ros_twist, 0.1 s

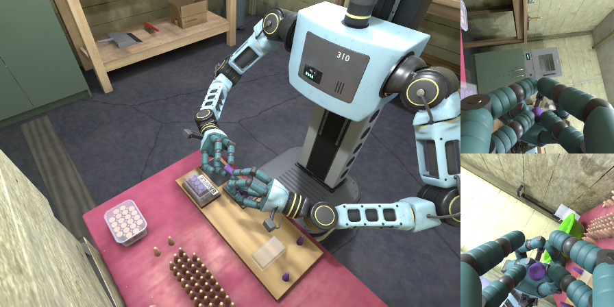R 503 -3 195, 42 89 17, 51 -7 -86, 21, tips 19 -19 131, 19 19 131, -19 19 131, -19 -19 131. L 506 55 186, 49 -85 16, -18 8 98, 0, tips 19 7 130, 19 -7 130, -19 -10 131, -19 10 131. Base. Camera 760 349 710, -43 -52 -73, -78 63 0

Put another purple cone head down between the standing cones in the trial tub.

right_twist: {linear: {x: 0.000, y: 0.000, z: 0.000}, angular: {x: 0.00, y: 0.00, z: 0.00}}
right_gripper: {position: 0.011}
right_thumb: {thumb_x: 0.000, thumb_y: 0.026, thumb_z: 0.000}
right_index: {index_x: 0.000, index_y: -0.027, index_z: 0.000}
right_middle: {middle_x: 0.000, middle_y: -0.027, middle_z: 0.000}
right_ring: {ring_x: 0.000, ring_y: 0.027, ring_z: 0.000}
left_twist: {linear: {x: 0.000, y: 0.000, z: 0.000}, angular: {x: 0.00, y: 0.00, z: 0.00}}
left_gripper: {position: 0.000}
left_thumb: {thumb_x: 0.000, thumb_y: 0.000, thumb_z: 0.000}
left_index: {index_x: 0.000, index_y: 0.000, index_z: 0.000}
left_middle: {middle_x: 0.000, middle_y: 0.000, middle_z: 0.000}
left_ring: {ring_x: 0.000, ring_y: 0.000, ring_z: 0.000}
cmd_vel: {linear: {x: 0.000, y: 0.000}, angular: {z: 0.00}}
